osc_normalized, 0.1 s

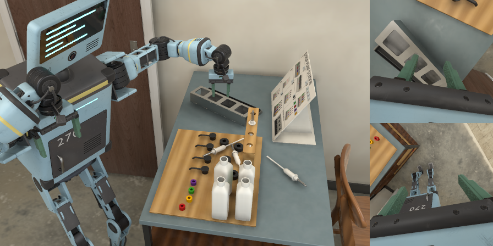R 318 -181 433, 0 0 -100, 0 -100 0, 110. L 255 668 156, 0 0 -100, -78 -63 0, 55. Base. Camera 1220 -583 1172, -56 58 -60, 74 67 -4

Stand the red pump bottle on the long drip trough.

[0.000, 0.000, 0.000, 0.000, 0.000, 0.000, -1.00, 0.077, -0.095, 0.021, 0.004, 0.001, -0.119, 0.00, 0.000, 0.000, 0.000]
